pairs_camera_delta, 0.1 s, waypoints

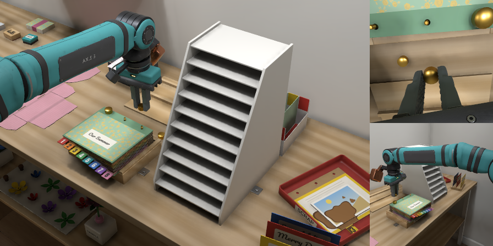R -117 -50 1341, 3 78 62, -88 -28 39, 20. Base. Camera 884, -2 -78 -62

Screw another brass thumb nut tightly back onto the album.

position x=-24 y=+5 z=-36 rotation rx=-0.6 ry=-11.9 rz=-8.7 grip=-20 | base forward=+0 left=+0 turn_left=+0.0
